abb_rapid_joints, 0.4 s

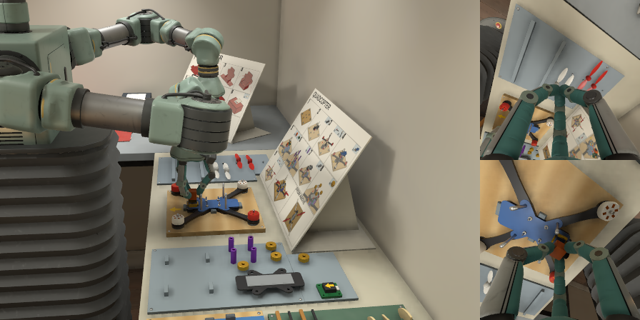R joints 83 14 -95 114 -132 105 66, 386 4 56, 0 0 -100, -100 -1 0, 20, tips 0 -18 146, 14 8 146, -16 9 146. L joints 100 58 -102 113 -118 102 83, 449 304 129, 0 0 -100, 50 87 0, 0, tips 0 7 147, 6 -4 147, -7 -4 147. Torso joints 360. Base. Camera 364 -1097 572, 12 92 -37, 99 -12 2
T_ROB_R: MoveAbsJ [83.4,14.1,-94.6,113.5,-132.0,105.0,66.4], vmax, fine, tool0;
T_ROB_R: g_MoveTo 19.7;
T_ROB_R: Set_thumb [0.0,-18.0,145.7];
T_ROB_R: Set_index [14.4,8.5,145.9];
T_ROB_R: Set_middle [-16.5,8.8,146.2];
T_ROB_L: MoveAbsJ [100.4,57.8,-102.2,112.9,-118.3,101.9,82.9], vmax, fine, tool0;
T_ROB_L: g_MoveTo 0.0;
T_ROB_L: Set_thumb [0.0,7.1,146.5];
T_ROB_L: Set_index [6.4,-4.2,147.1];
T_ROB_L: Set_middle [-6.6,-4.2,147.0];
Set_torso [359.9];
Set_base [0.0,0.0,0.0];

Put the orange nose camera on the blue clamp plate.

T_ROB_R: MoveAbsJ [83.4,14.3,-94.6,113.4,-131.9,104.9,66.2], vmax, fine, tool0;
T_ROB_R: g_MoveTo 5.0;
T_ROB_R: Set_thumb [0.0,-2.3,137.3];
T_ROB_R: Set_index [-5.2,-2.4,133.3];
T_ROB_R: Set_middle [4.6,-2.8,133.9];
T_ROB_L: Set_thumb [0.0,2.9,144.3];
T_ROB_L: Set_index [1.2,-1.1,144.4];
T_ROB_L: Set_middle [-1.6,-1.8,144.3];
Set_base [0.1,0.0,0.0];
